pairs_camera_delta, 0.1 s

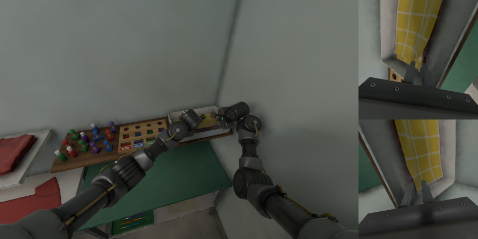R 231 17 813, -15 26 95, -21 -95 22, 18. L 19 56 769, -15 26 96, 22 95 -22, 18. Base. Head 0 41. Camera 1643, 0 -75 -66

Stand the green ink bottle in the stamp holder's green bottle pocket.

R: position x=+3 y=-8 z=-19 rotation rx=+2.5 ry=-0.3 rz=+0.4 | L: position x=+2 y=-6 z=-21 rotation rx=+2.5 ry=-0.7 rz=+0.8 | base forward=+0 left=+0 turn_left=+0.0
